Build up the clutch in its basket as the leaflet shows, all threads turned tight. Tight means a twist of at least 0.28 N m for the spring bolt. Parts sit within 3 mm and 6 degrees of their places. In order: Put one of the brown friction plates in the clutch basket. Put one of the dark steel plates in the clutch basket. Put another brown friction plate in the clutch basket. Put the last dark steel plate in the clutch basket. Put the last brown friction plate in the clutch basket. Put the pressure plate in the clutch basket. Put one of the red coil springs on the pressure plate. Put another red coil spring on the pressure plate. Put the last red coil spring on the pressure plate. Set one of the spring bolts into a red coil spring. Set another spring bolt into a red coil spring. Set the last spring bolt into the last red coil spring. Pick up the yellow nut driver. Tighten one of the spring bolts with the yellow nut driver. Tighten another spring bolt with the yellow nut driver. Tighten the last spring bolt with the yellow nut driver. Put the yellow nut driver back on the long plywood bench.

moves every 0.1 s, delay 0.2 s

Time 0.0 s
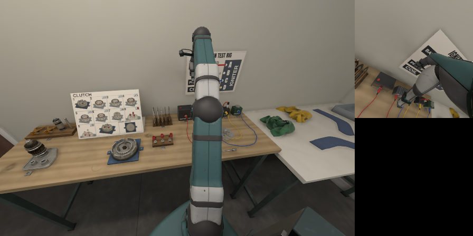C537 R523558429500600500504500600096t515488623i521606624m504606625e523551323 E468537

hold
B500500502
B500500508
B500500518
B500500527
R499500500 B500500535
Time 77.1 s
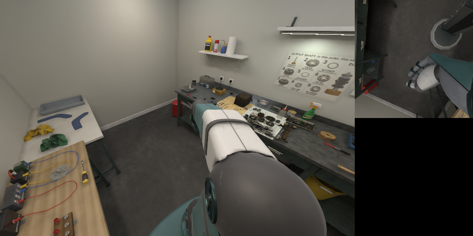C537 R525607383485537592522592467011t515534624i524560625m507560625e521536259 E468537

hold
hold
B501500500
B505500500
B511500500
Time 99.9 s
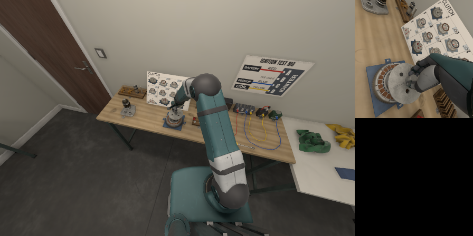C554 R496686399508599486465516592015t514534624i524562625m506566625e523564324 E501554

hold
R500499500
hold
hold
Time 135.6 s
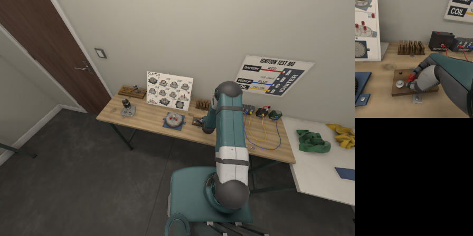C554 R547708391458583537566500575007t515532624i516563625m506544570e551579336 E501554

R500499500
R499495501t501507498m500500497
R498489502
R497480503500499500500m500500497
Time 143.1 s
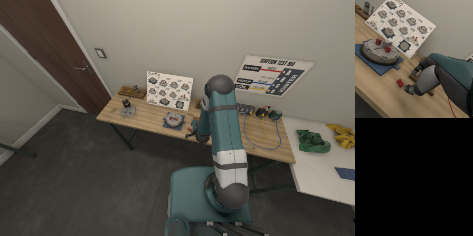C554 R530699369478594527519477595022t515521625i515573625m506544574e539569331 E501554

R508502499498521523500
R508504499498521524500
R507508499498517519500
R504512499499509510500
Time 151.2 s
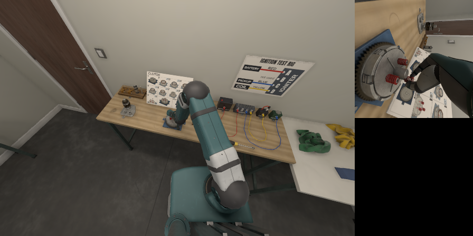C554 R495696403531570565410500543006t516531624i516560625m507544566e517574329 E501554

R501511500
R500506499
R500502499
hold
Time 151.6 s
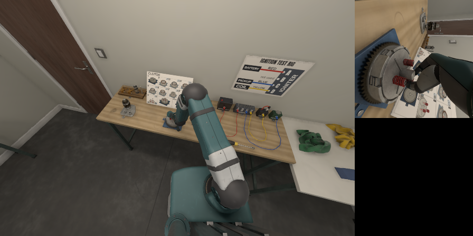C554 R495700403531570565410500543006t516532624i516560626m507544566e517578330 E501554

hold
Rt500502500i500498500
Rt501500500i500499500
Rt500498500i500502500
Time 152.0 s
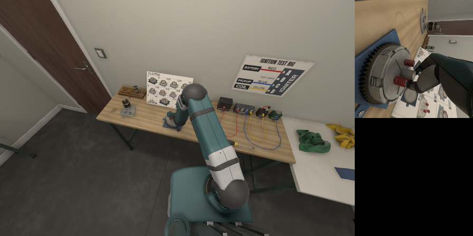C554 R495700403531570565410500543006t516532624i515561626m507544566e517578330 E501554

Rt500495500i500504500
Rt500493500i500508499m500500502
Rt500496500i500506499m500501503
Rm499501504
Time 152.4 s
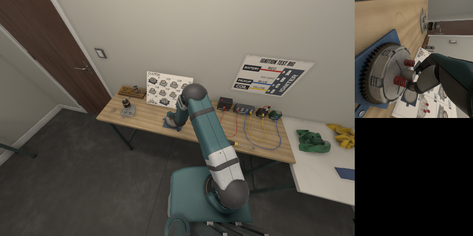C554 R495700403531570565410500543013t516527624i515565626m507544567e517578330 E501554

hold
R500497499m500500502
R499492497500499500500m500500502
R498485494m500500502
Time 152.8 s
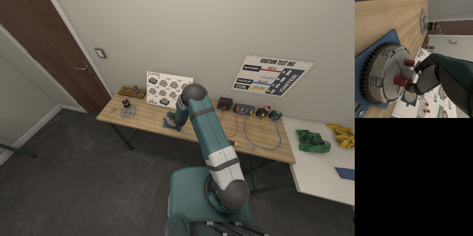C554 R495700402531570565410500543017t516525624i516569625m506545571e517577330 E501554

R496479492500499500500
R496479492500499500500m500500501
R497484494500499500500m500499501
R499490497
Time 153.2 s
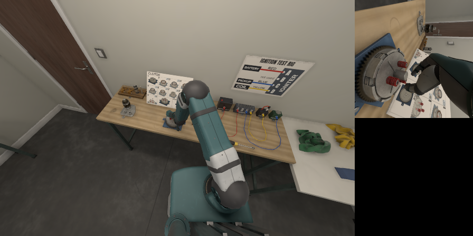C554 R493692400530570565409500541017t516525624i516569625m506545572e517570326 E501554

Rm500499501
R500499500m500500501
hold
hold
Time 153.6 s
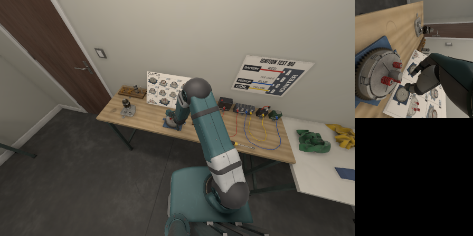C554 R493689399529570565409500541016t516525624i516569625m506544574e517568325 E501554

Rt499499501i499501501
Rt499491502i499511502
Rt499478502i499520502
Rt500469499i500529499
Rt501473497i501523497
Rt501483497i501515497
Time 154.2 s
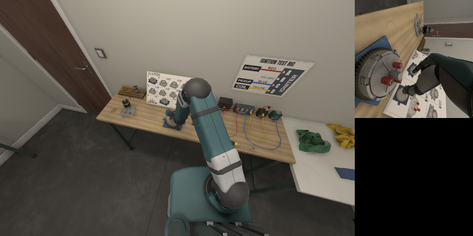C554 R493689399529570565409500541048t515504626i514591627m506544574e517568325 E501554

Rt500493498
hold
hold
hold
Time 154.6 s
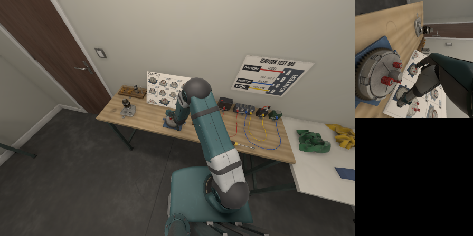C554 R493689399529570565409500541071t515488623i515605624m506544574e517568325 E501554

hold
R507500499497504503500t500511502i500488502
R516500498494509506500t500516500i500483498
R525500497491514510500t500514498i500485496
R532500496489519513500t500510493i500487485
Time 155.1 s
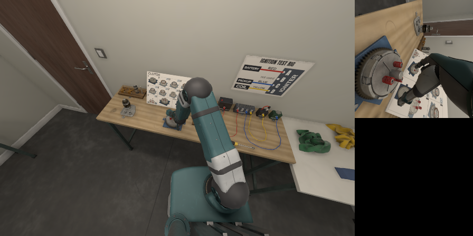C554 R496690398530574560412498547056t515498625i515593625m506544574e519567325 E501554

R535501496488522515500t501511486i501488485
R536501496488523515500t501510485i501490489
R537501497488523514500t501511489i501490496
R537501496489523514500t501512495i501494499
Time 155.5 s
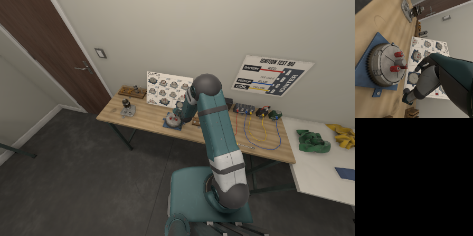C554 R510691395527589537431491572031t516514611i516576608m506544574e527563325 E501554

R537501496490524514500i501495500
R537501496490524514500t500502500i501496500
R537502496491524513500i500497500
R536504496492524513500t500499500
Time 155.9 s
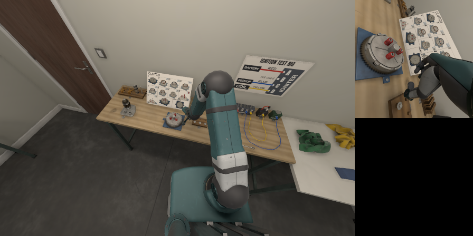C554 R525691393516598515463492593017t517524606i517568608m506544574e535561325 E501554

R533510496493522511500t500503500
R528516497494519509500t500501500i500498500
R517517498497511505500t500503499i501496499m500500498
R507514499t500501500i500499500m500499500
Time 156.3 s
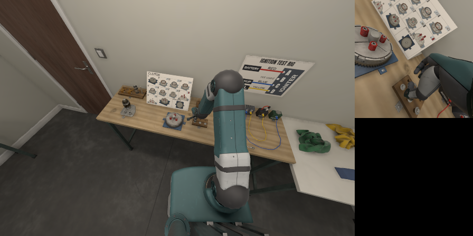C554 R537696390501600501495499600016t517525607i517567608m506544574e543562327 E501554

R502509499500500500500t500502500i499502500m500500501
R501504500500500500500
Ri500501500
R500500501
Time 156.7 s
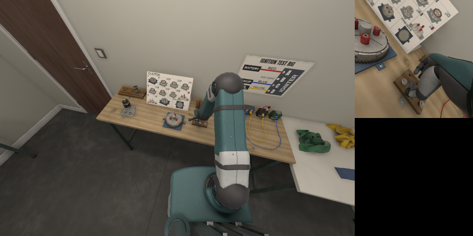C554 R539700390500600500499500600013t517527606i517567607m506544574e544565329 E501554

hold
hold
hold
R500508500
R500516500
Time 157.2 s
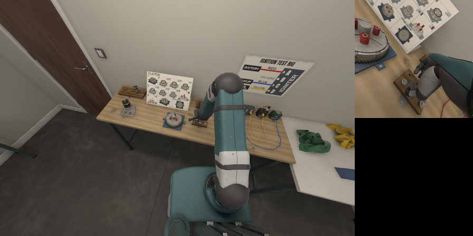C554 R539700390500600500499500600013t517527606i517567607m506544574e544566329 E501554

R500519500
R500519499
R500516500
R500512500
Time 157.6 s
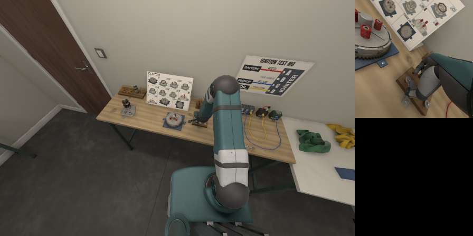C554 R539708390500600500499500600013t517527606i517567607m506544574e544572332 E501554

R500507500
R500502500
hold
hold
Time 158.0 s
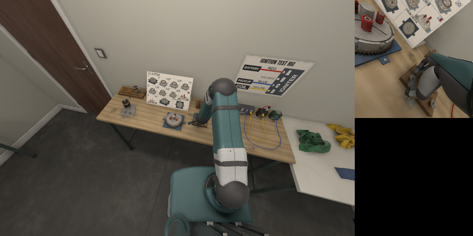C554 R539711390500600500499500600013t517527606i517567607m506544574e544575334 E501554

Rt501505500i501495500
hold
Ri500495500
Rt500502500i500495500
Rt500498499i500499499
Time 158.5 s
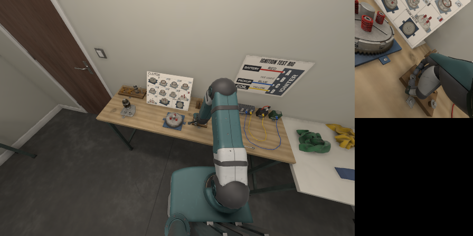C554 R539711390500600500499500600007t518531607i518562608m506544574e544575334 E501554

Rt500500498i501498498m500500498
Rm500500497
Rt500502499i500496499m500500497
Rt500503500i500496499m500500497
Rt500503499i500495498m500500497
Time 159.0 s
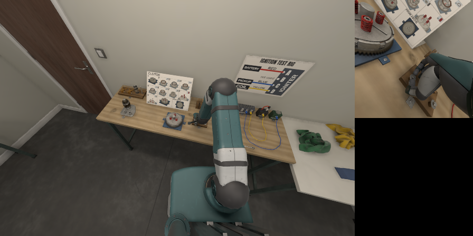C554 R539711390500600500499500600007t518531605i518562607m506544572e544575334 E501554

R500498500t500504499i501494498m500500497
R500493500t500505498i501493497m500500497
R500484500m500500497
R500476499
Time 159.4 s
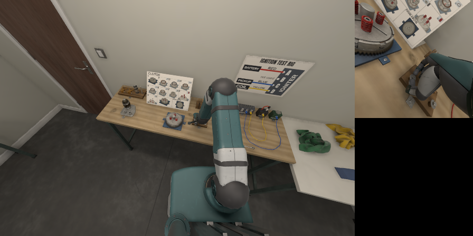C554 R539710390500600500499500600006t518531606i518561608m506544568e544573333 E501554

R498469500500499500500m500500497
R493463503500498500500
R482468506500496500500
R467480511500493500500m500501498
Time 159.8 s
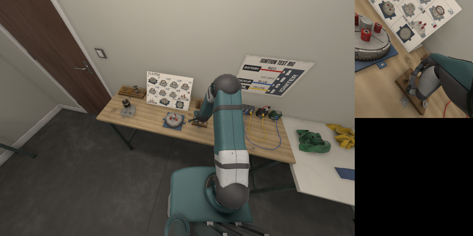C554 R538699390500600500498500600006t518531607i518561608m506544565e543563327 E501554

R456491515499491500500
R451498516499491500500
R450501515500491500500
R450501515501491501500
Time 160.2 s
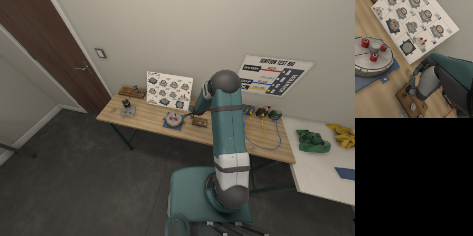C554 R524691395500600500487501599007t518531607i518561608m506545563e535562325 E501554

R451502515500492501500
R455504514500493500500
R466507510500494500500
R482510504
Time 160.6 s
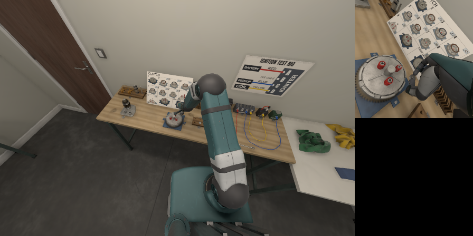C554 R503692402500600499475501597007t518531607i518561608m506545562e526568328 E501554

R494509501
R498506500
hold
hold
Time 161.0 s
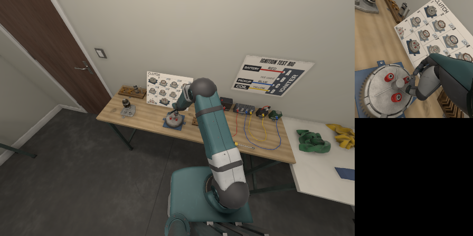C554 R496696404500600499471501596007t518531607i518561608m506545562e523571329 E501554

hold
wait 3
R500502499
R499504498
R499505499
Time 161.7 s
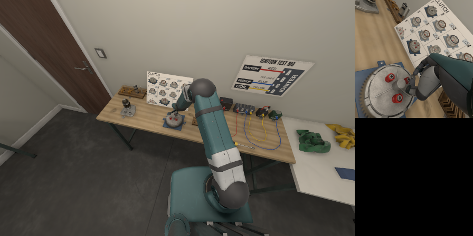C554 R496696404500600500471500596007t518531607i518561608m506545562e523572329 E501554

R500505500
R500505500
R500504500500500500500
R500504500
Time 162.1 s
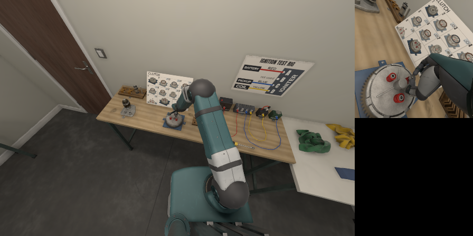C554 R496698404500600500471500596007t518531606i518561608m506545562e523573330 E501554

hold
hold
R500501500
R500498500
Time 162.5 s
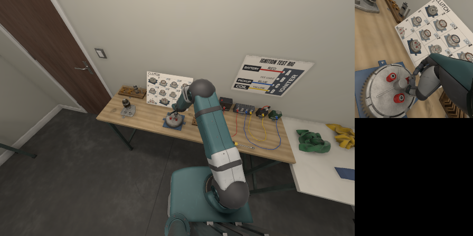C554 R496698404500600500471500596007t518531606i518561607m506545562e522573330 E501554

R500495500
R501493500
R501495499
hold
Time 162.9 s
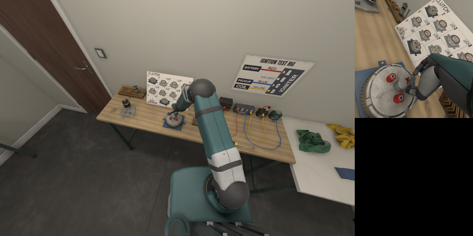C554 R496696404500600500471500596007t518531607i518561607m506545562e523571329 E501554

hold
hold
hold
R500503501
R499506501
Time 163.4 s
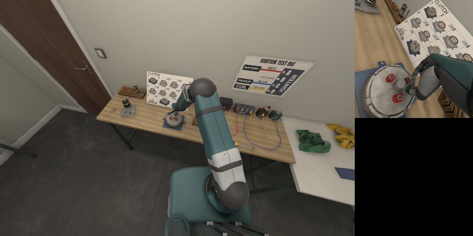C554 R496695404500600500471500596007t518531607i518561607m506545562e523571329 E501554

R499507501
R500507500
hold
hold
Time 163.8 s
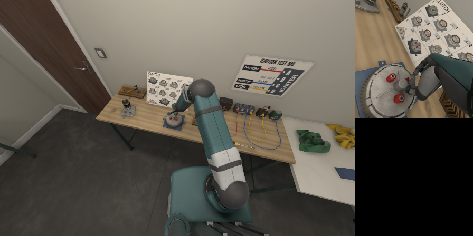C554 R496698404500600500471500596007t518531607i518561607m506545562e523573330 E501554

hold
hold
hold
Ri501494498
hold
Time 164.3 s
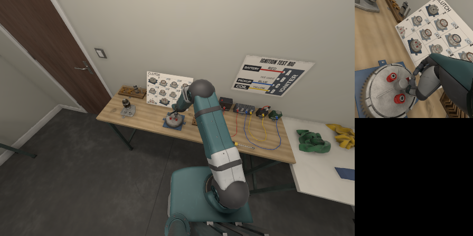C554 R496698404500600500471500596007t518531607i518561607m506545562e523573330 E501554

hold
Rt500503499i501497499
Rt500499500i500500499
Rt500497501i500502500
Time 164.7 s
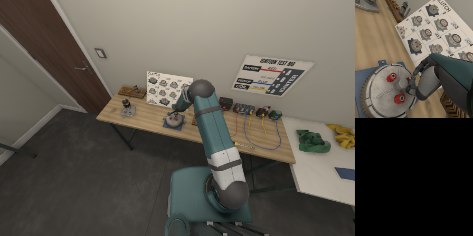C554 R496698404500600500471500596007t518532606i518562608m506545562e523573330 E501554

R500500500t500496501i499503500
Rt500497500i499504500m500499502
Rt500499499m500499505
R500496500i500501500m500499506
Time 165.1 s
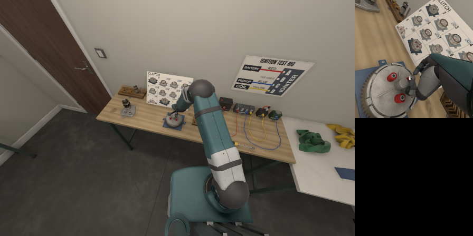C554 R496699404500600500471500596012t517528607i518564608m506545563e523573330 E501554

R500489500m500500506
R506483498m500500506
R517482495500502500500
R530486491500505500500m500500503
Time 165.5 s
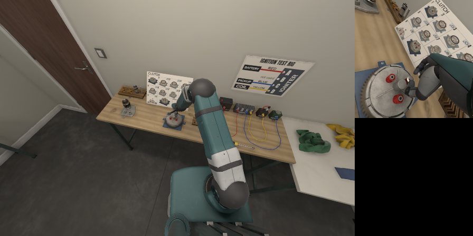C554 R497694404500600500471500596012t518528606i517566608m506544571e524570328 E501554

R541494488500507500500
R547500486500508500500
R549502485500509500500
R550502486500509500500
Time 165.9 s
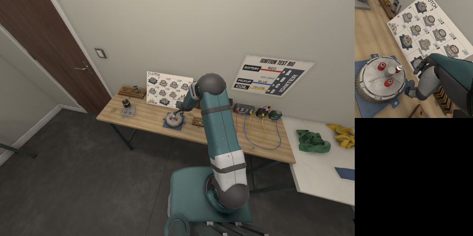C554 R512691399500600500480500598012t518528606i518566608m506544574e531564326 E501554

R550502485499510500500m500500501
R550502485499510500500
R551502486500510499500
R547506487500509499500
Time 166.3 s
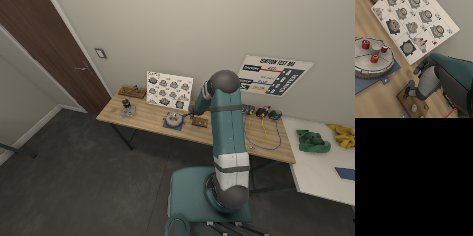C554 R533692392499600500495500600012t518528606i518566608m506543574e541560325 E501554

R539513489500508500500
R527517492500506500500
R514517496
R505512499
